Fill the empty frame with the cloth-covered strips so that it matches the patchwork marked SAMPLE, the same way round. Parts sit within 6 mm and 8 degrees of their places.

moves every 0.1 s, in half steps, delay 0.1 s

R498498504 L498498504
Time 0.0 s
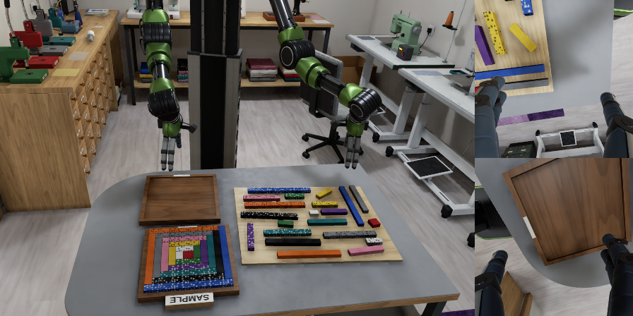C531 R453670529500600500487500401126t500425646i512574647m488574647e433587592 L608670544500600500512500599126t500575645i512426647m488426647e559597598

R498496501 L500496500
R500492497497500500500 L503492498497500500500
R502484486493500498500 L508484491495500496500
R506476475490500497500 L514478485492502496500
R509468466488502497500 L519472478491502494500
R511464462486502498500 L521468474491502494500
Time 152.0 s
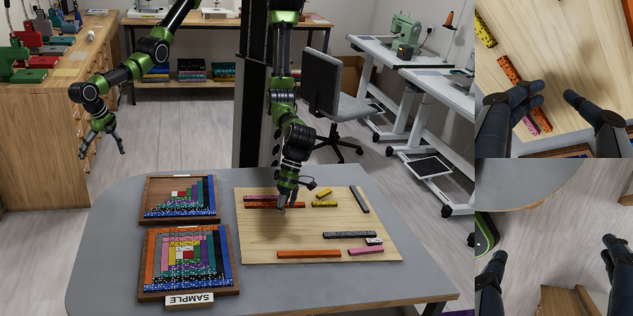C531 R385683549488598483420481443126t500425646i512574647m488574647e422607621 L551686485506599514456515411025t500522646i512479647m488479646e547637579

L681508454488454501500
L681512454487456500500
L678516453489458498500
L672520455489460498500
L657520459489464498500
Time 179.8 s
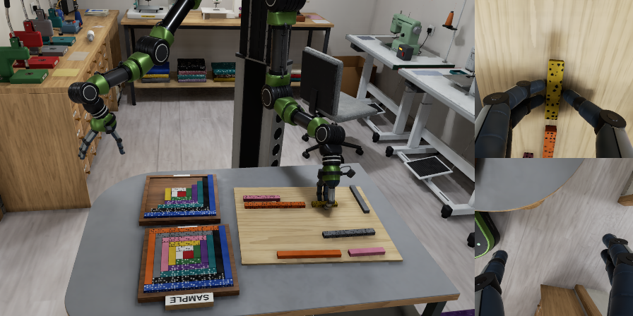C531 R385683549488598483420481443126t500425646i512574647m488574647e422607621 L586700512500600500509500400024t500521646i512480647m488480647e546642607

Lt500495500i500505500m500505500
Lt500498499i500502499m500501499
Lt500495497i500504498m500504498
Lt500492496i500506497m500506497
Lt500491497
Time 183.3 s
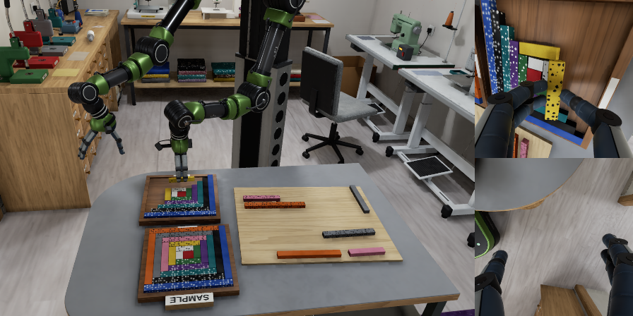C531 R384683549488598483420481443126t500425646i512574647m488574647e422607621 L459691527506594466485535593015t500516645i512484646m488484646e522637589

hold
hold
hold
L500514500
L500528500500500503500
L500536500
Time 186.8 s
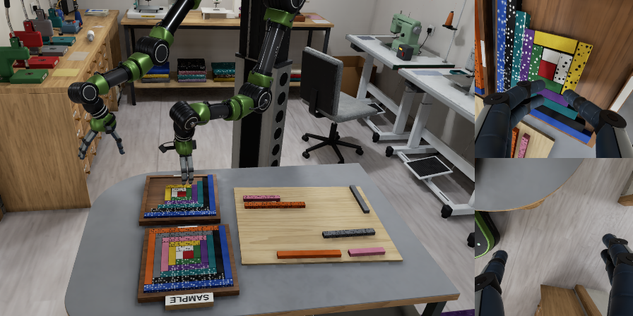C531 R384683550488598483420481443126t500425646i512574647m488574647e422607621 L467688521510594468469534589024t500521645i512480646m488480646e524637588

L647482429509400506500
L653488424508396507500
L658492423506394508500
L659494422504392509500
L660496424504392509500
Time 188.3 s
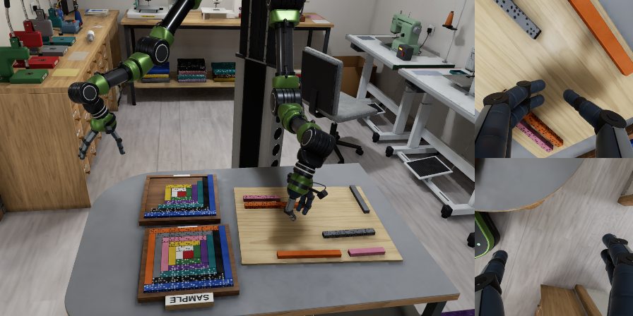C531 R385683549488598483420481443126t500425646i512574647m488574647e422607621 L559686476506599509437511423024t500521645i512480646m488480646e550634571

L659516428487410502500
L654518429487414500500
L642520435487422500500
L622518443489432498500
L595516456490448497500
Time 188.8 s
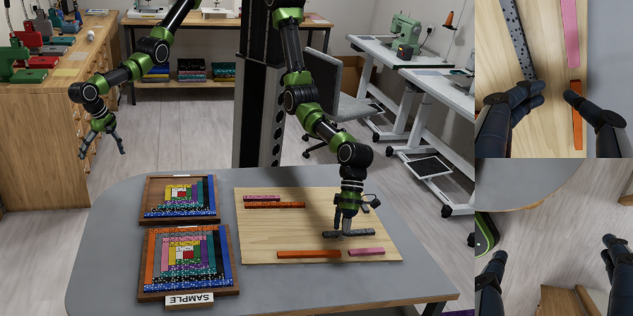C531 R385683549488598483420481443126t500425646i512574647m488574647e422607621 L589690462500600504491504400024t500521645i512480646m488480646e561626560

L567512469493464498500
L540508483495478496500
hold
L507500500
hold
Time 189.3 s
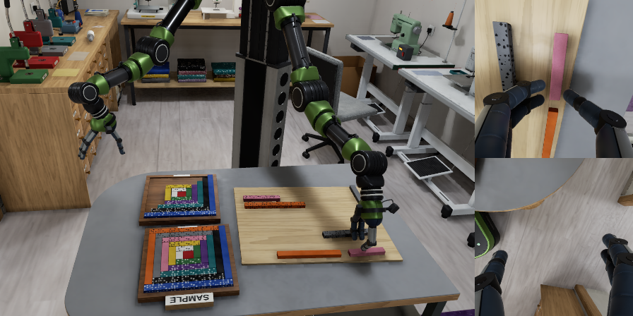C531 R385683549488598483420481443126t500425646i512574647m488574647e422607621 L601692456500600500513500401024t500521645i512480646m488480646e567619553

hold
L498498501500500500500
hold
hold
L500508500
L499520498
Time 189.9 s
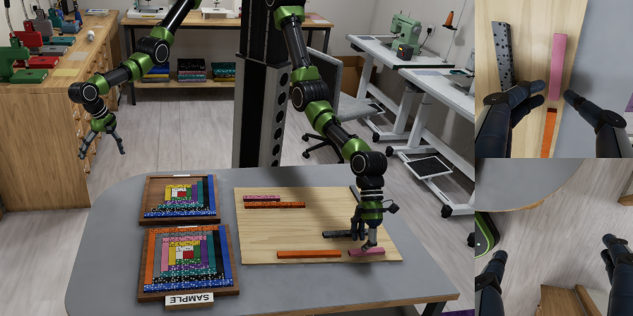C531 R385683549488598483420481443126t500425646i512574647m488574647e422607621 L601692456500600500513500401024t500521645i512480646m488480646e567619553

L499532498
L498536501
L500532503
L500522503
hold
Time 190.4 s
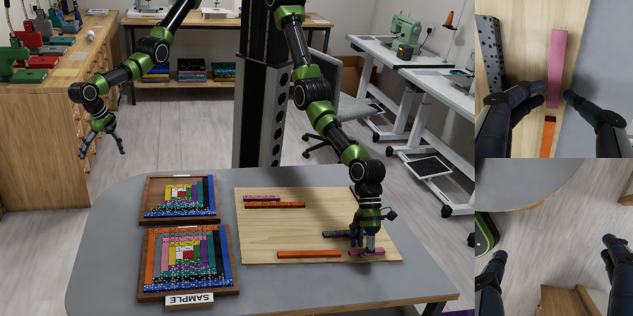C531 R385683549488598483420481443126t500425646i512574647m488574647e422607621 L601699455500600500513500401024t500521645i512480646m488480646e568616550

L499504506
hold
hold
L500498503
Lt500496500i500504500m500503500
Lt500495500m500504500
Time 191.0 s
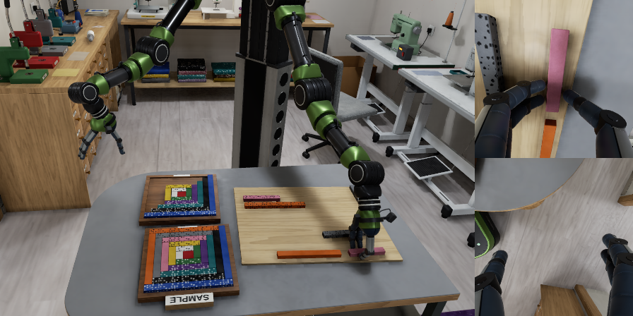C531 R385683549488598483420481443126t500425646i512574647m488574647e422607621 L601700455500600500513500401024t500521645i512480646m488480646e568616549

Li500504500
Lt500495500i500505500m500504500
Lt500501500i500499500m500504500
Lt500497499i500502499m500501500
Lt500494497i500504498m500503498
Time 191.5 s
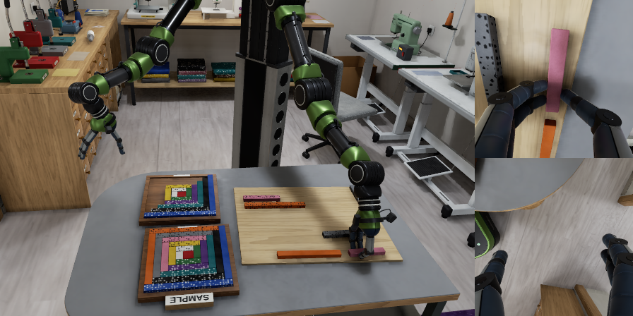C531 R385683549488598483420481443126t500425646i512574647m488574647e422607621 L601700455500600500513500401018t500518646i512483647m488484647e568616549

Lt500490496i500507498m500504498
Li500506498m500505498
L500494503m500506498
L500490503t500493498i500507498
L500486503
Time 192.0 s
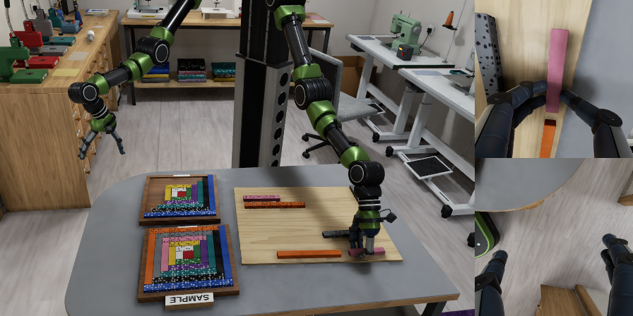C531 R385683549488598483420481443126t500425646i512574647m488574647e422607621 L601700455500600500513500401015t500516645i512483646m488483646e568616549

L498480504
L490466507500502500500
L477454512501504502500
L454448522503510500500
L429450531506514501500
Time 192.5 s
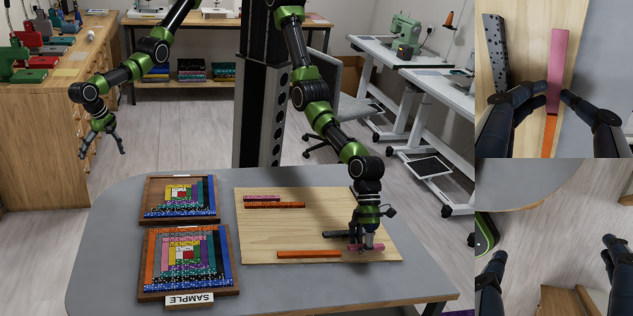C531 R385683549488598483420481443126t500425646i512574647m488574647e422607621 L599695456500600500512500401015t500516645i512484646m488484646e567618552

L400458543507522500500
L374466553508528501500
L356474559510534500500
L347482563510538500500
L341488565510540500500
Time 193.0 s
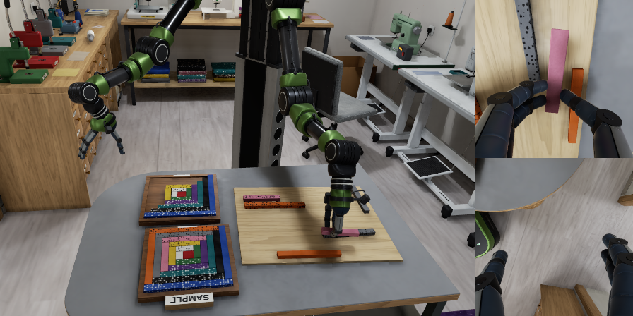C531 R385683549488598483420481443126t500425646i512574647m488574647e422607621 L577688465501600505495505400015t500516645i512484646m488484646e557628562

L339494566510542500500
L337496566512544499500
L337498566512546499500
L337498566512548499500
L338498567510548497500
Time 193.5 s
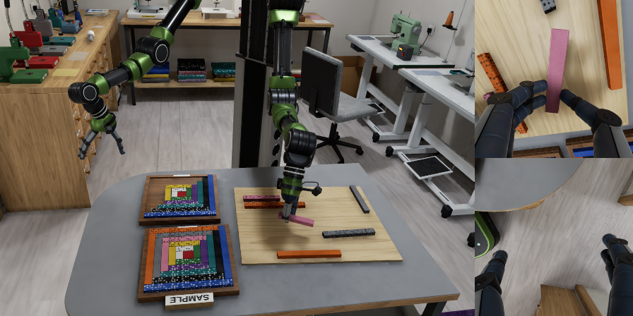C531 R385683549488598483420481443126t500425646i512574647m488574647e422607621 L545687477505599511467512407015t500516645i512484646m488484646e546635573

L338498567510548497500
L338498567509550496500
L337498566509550496500
L337498566508552494500
L337498566508552494500
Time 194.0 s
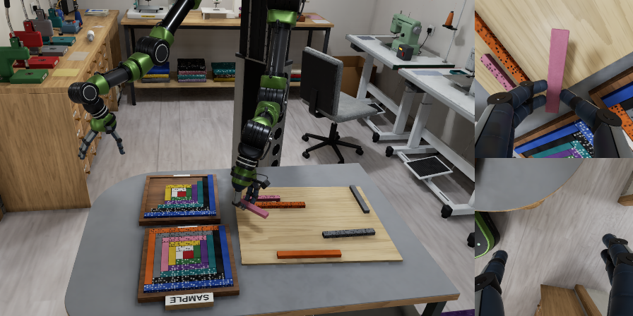C531 R385683549488598483420481443126t500425646i512574647m488574647e422607621 L513687490513598515438519424015t500516645i512484646m488484646e538637579

L338498567508552494500
L338500567508552494500
L336502569507552492500
L336502569507550492500
L338506567504550492500
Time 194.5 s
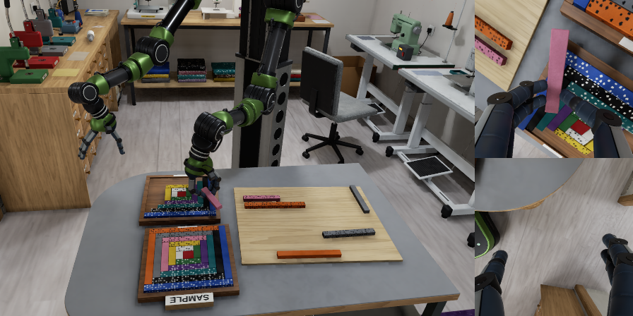C531 R385683549488598483420481443126t500425646i512574647m488574647e422607621 L481687503523596513417527452015t500516645i512484646m488484646e527635579

L342508567504548492500
L348510565504546492500
L365510557502540493500
L386510548502532496500
L418508537500524497500
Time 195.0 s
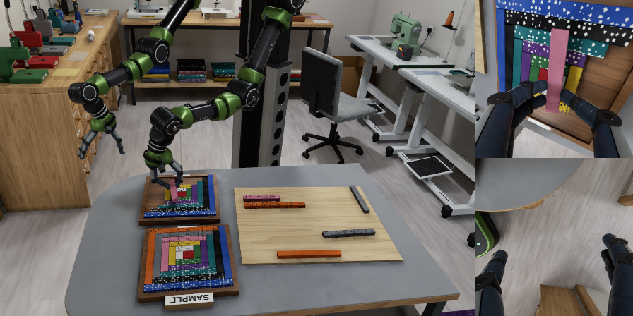C531 R384683549488598483420481443126t500425646i512574647m488574647e422607621 L451689514533594507408534480015t500516645i512484646m488484646e512630576

L445504527502516499500
L469502516
hold
hold
hold
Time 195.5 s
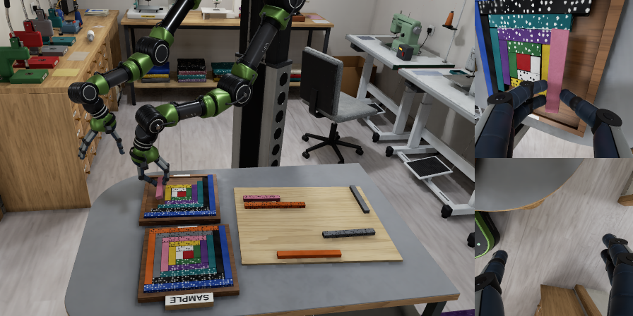C531 R384683549488598483420481443126t500425646i512574647m488574647e422607621 L442690518535594504407535489015t500516645i512484646m488484646e504626575

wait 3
L503498500
hold
hold
L502516503496500498500
L501532504495500496500
L499538506
L500532503
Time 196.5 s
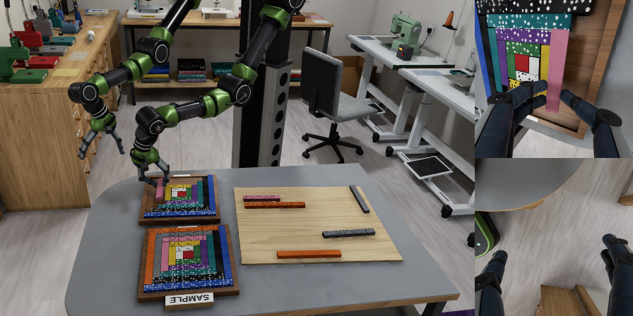C531 R384683549488598483420481443126t500425646i512574647m488574647e422607621 L442692518535594503407535489015t500516645i512484646m488484646e504626575

L506520498
L516510495
hold
hold
L503498500
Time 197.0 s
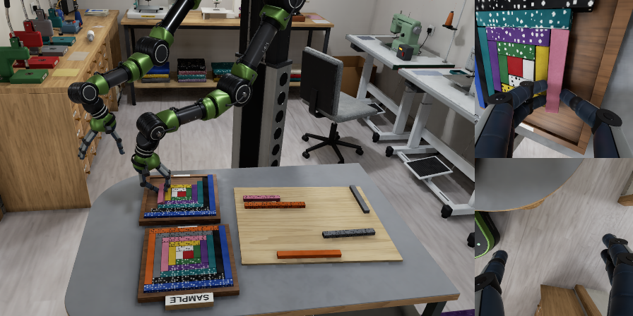C531 R384683549488598483420481443126t500425646i512574647m488574647e422607621 L443697518536593502407536488015t500516645i512484646m488484646e504626575

L500498503
L498498504
hold
L500498503
hold
hold
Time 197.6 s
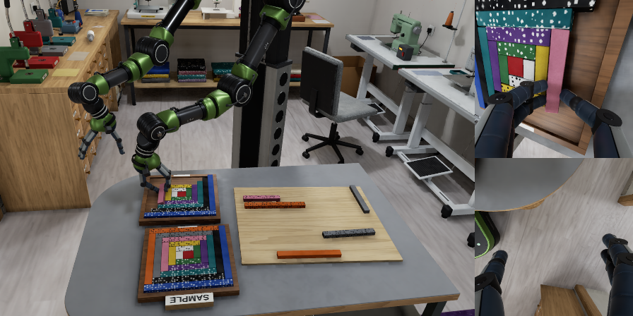C531 R384683549488598483420481443126t500425646i512574647m488574647e422607621 L443697518536593502407536488015t500516645i512484646m488484646e504626575

Lt500497499i500503499m500503499
Lt500501500i500501500m500501500
Lt500502500i500498500m500498500
Lt500502500i500497500m500497500
Lt500502500i500497500m500497500
hold
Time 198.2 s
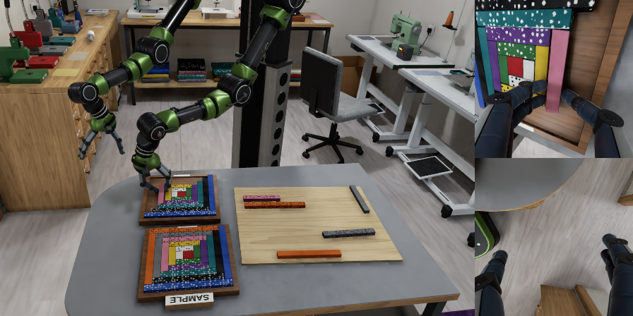C531 R384683549488598483420481443126t500425646i512574647m488574647e422607621 L443697518536593502407536488020t500519645i512482647m488482646e504626575

Lt500502500i500498500
hold
L501494502
L501486502t500501500m500499500
L504476502500504500500
L508464501500512500500
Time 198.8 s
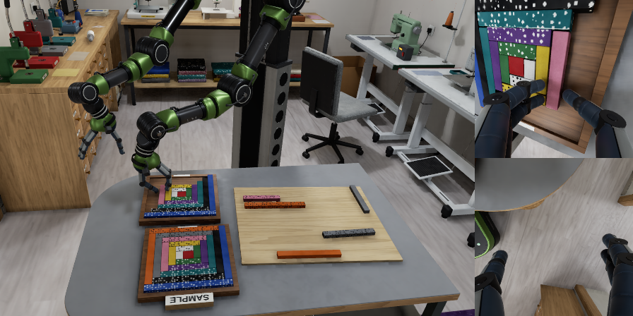C531 R384683549488598483420481443126t500425646i512574647m488574647e422607621 L443696518536593502407536488024t500521645i512480647m488480646e504626575

L517458502501524502500
L527456502500540503500
L538460504501560504500
L552468503501580504500
L558474501500596507500
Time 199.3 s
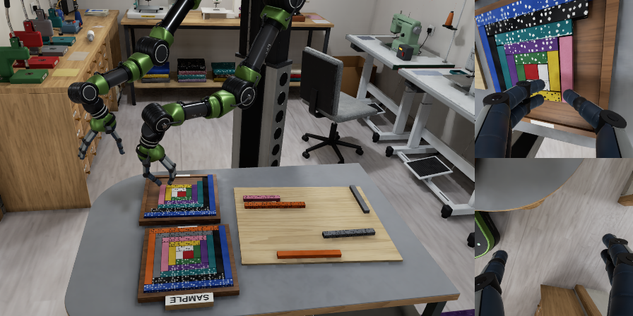C531 R384683549488598483420481443126t500425646i512574647m488574647e422607621 L447688518534594494407534511025t500521645i512480647m488480646e508629578

L562482496500604510500
L558488487497608512500
L552492476491610514500
L545494466485612514500
L542492456477612512500
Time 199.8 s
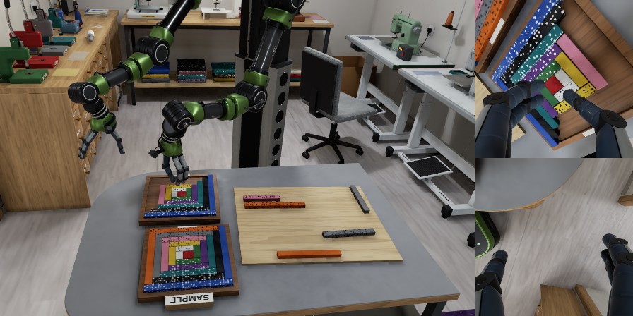C531 R384683549488598483420481443126t500425646i512574647m488574647e422607621 L458685515514595473434530569025t500521645i512480647m488480646e518634582

L541492451473612508500
L541492449468612501500
L545494453470612493500
L550496460469610486500
L554500469473610478500
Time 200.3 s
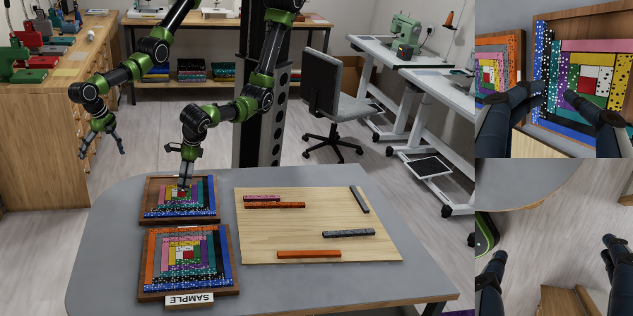C531 R384683549488598483420481443126t500425646i512574647m488574647e422607621 L466684504483588456498544590025t500521645i512480647m488479646e525636583

L560500477475610471500
L565502486481608464500
L570502493484608459500
L576502500487606457500
L579500508492606453500
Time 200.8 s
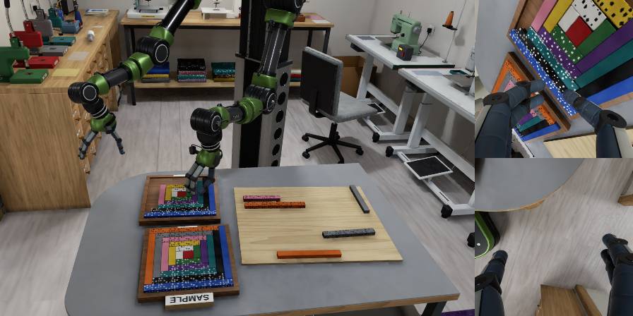C531 R385683549488598483420481443126t500425646i512574647m488574647e422607621 L478685500469587462566549557025t500521645i512479647m488479646e528637584

L586500518497604452500
L592500528503604450500
L599500538508604451500
L606500550514606452500
L608500556517606457500
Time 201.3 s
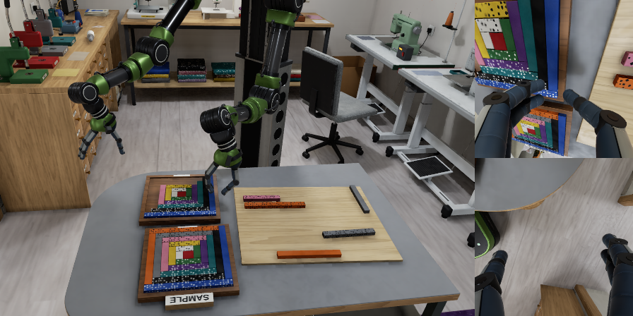C531 R385683549488598483420481443126t500425646i512574647m488574647e422607621 L495685504477596482597522494025t500521645i512479647m488479646e532639589

L610502560517608462500
L605508553514610469500
L600514542508612477500
L591518531502612483500
L583522520496610488500
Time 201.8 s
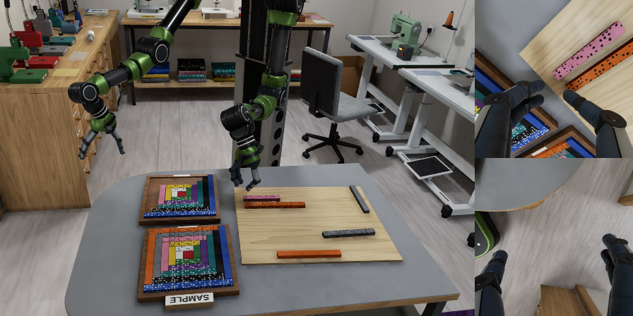C531 R385683549488598483420481443126t500425646i512574647m488574647e422607621 L516687515494600502570506429025t500521645i512479647m488479646e541642603

L573522510494600492500
L561522504492586496500
L547518502493566498500
L533514500493546498500
L520508500494528499500
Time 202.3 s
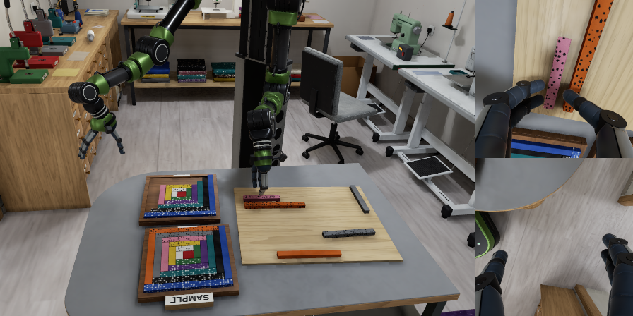C531 R385683550488598483420481443126t500425646i512574647m488574647e422607621 L529691516500600501517501401025t500521645i512479647m488479646e546642616

L511504502497514500500
hold
hold
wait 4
L498500504
hold
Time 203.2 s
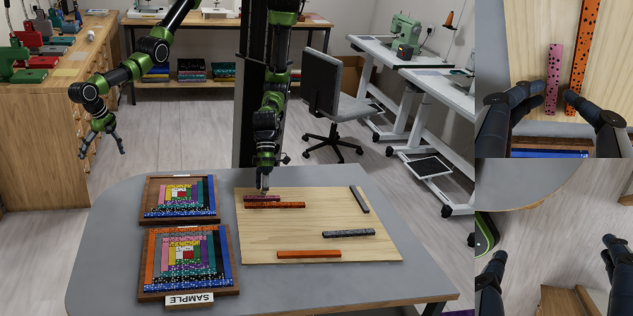C531 R385683549488598483420481443126t500425646i512574647m488574647e422607621 L531692516500600500508500400025t500521645i512479647m488479646e546642619

hold
hold
L500510503
L498522504
L498532504
L500534503
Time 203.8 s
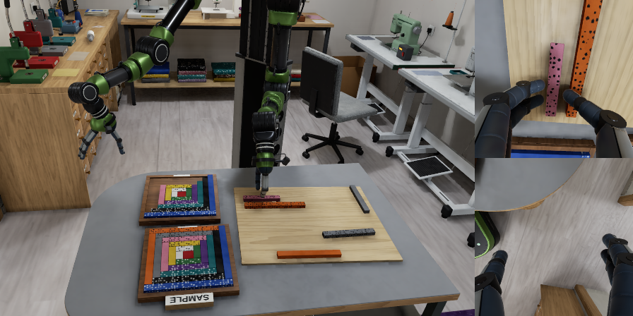C531 R385683549488598483420481443126t500425646i512574647m488574647e422607621 L531694516500600500508500400025t500521645i512479647m488479646e546642619

L501530502
L501524502
hold
hold
hold
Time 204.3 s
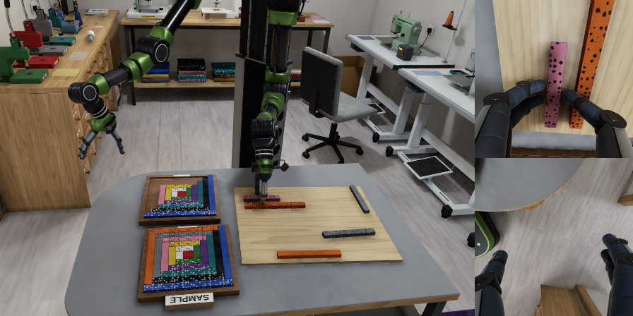C531 R385683549488598483420481443126t500425646i512574647m488574647e422607621 L531700516500600500508500400025t500521645i512479647m488479646e546642619

L500500503
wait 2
Lt500496500i500505500m500504500
hold
Lt500496500i500505500m500504500
Lt500496500i500505500m500504500
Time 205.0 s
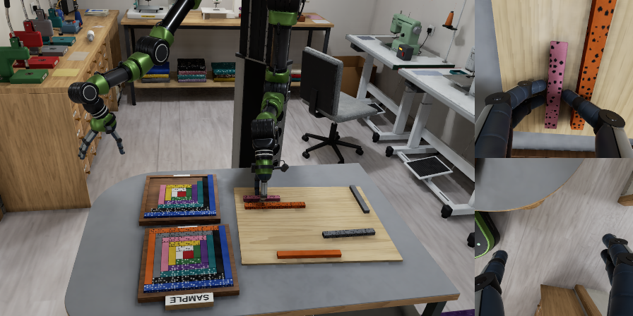C531 R385683549488598483420481443126t500425646i512574647m488574647e422607621 L531700516500600500508500400020t500519645i512482647m488482646e546642619

Lt500501500i500501500m500504500
Lt500499500i500501499m500499500
Lt500496498i500504498m500502499
Lt500492497i500506498m500503498
Lt500491497i500507498m500506498
hold
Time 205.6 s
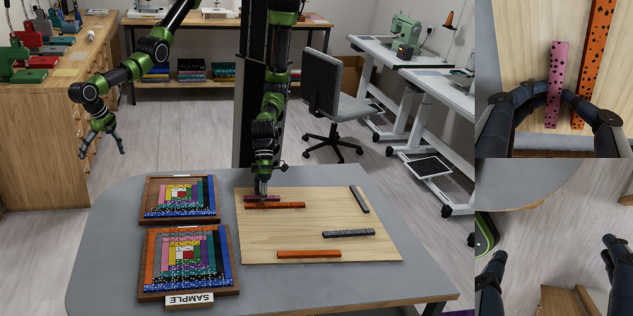C531 R385683549488598483420481443126t500425646i512574647m488574647e422607621 L531700516500600500508500400016t500517645i512484646m488484646e546642619

L501496502
L501494502
L501490502m500506498
L501486502
L497474502
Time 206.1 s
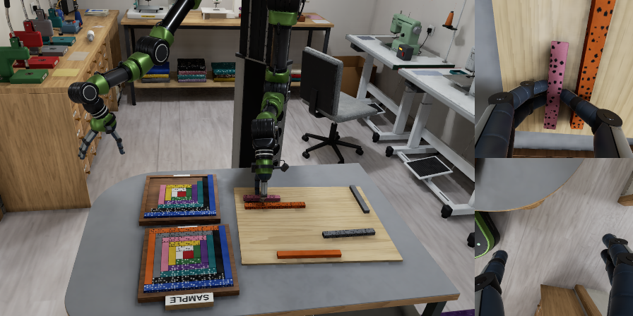C531 R385683549488598483420481443126t500425646i512574647m488574647e422607621 L531700516500600500508500400015t500516645i512484647m488484646e546642619

L488460504498500501500
L472452509496500501500
L452450513494502499500
L428456517490502500500
L406462521487502500500
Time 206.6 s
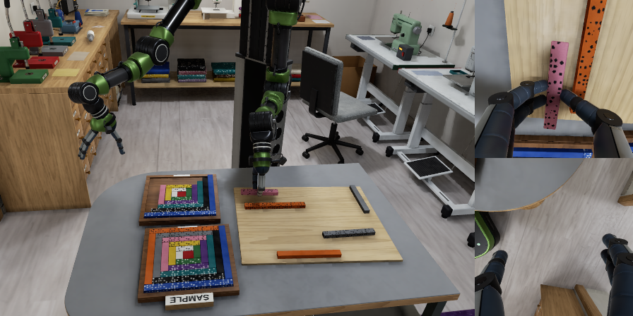C531 R385683549488598483420481443126t500425646i512574647m488574647e422607621 L527693517500600498508498400015t500516645i512484647m488484646e547642620

L388470524484502499500
L379478529484502499500
L370486531483502500500
L366494531483502500500
L359500532480500500500
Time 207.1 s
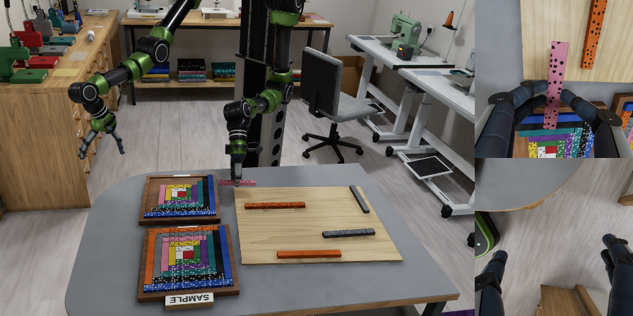C531 R385683549488598483420481443126t500425646i512574647m488574647e422607621 L506687521501599488506488401015t500516645i512484647m488484646e549642619

L354506533480500500500
L348508535480498500500
L344510535480496500500
L353510534480494500500
L369510532483492500500
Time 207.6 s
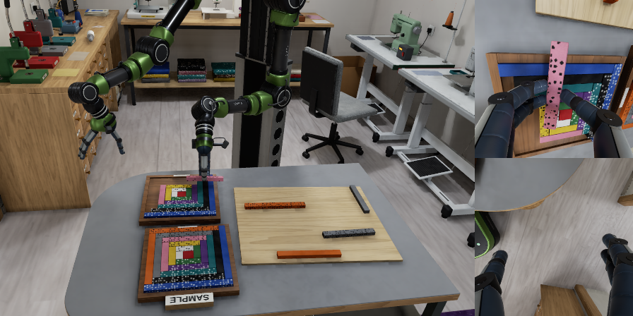C531 R385683549488598483420481443126t500425646i512574647m488574647e422607621 L477688527502597475507475403015t500516645i512484647m488484646e544642610

L397508526486494501500
L427506520490496500500
L457504513
hold
L492498503
